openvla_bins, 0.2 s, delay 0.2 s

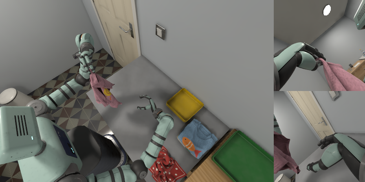R 20 71 819, -94 -6 35, 22 -87 44, 59, tips 12 3 105, 18 75 105, 3 75 105. L -201 -87 575, 38 92 3, -10 1 100, 0, tips 11 -43 101, 21 -45 105, 2 -48 105. Base. Camera 983, -11 -47 -88

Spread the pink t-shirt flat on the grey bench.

128 128 128 128 128 128 189 128 128 128 128 128 128 128 128 128 128 128 128 128 128 128 0 128 128 128 128 128 128 128 128 128 128 128 128
